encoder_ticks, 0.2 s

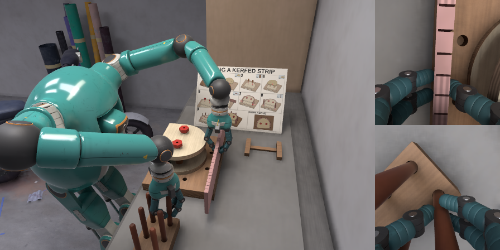R joints 127 80 -118 113 106 -65 -2, 451 -284 102, 0 0 -100, 64 77 0, 4, tips 0 -10 144, 12 10 146, -12 12 146. L joints 121 41 -103 78 117 -67 56, 550 37 115, 0 -11 -99, -100 -1 0, 10, tips 0 16 146, 12 -11 147, -12 -11 147. Torso joints 442. Base. Camera 675 -774 739, -24 81 -53, 97 25 -6
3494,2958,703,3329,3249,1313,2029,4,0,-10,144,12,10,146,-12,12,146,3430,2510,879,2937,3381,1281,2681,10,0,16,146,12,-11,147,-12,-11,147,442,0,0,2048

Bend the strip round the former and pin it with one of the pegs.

3495,2958,703,3329,3249,1312,2030,0,0,0,140,12,3,143,-12,3,142,3430,2510,879,2937,3381,1282,2681,18,0,20,146,12,-16,147,-12,-16,147,442,0,0,2048
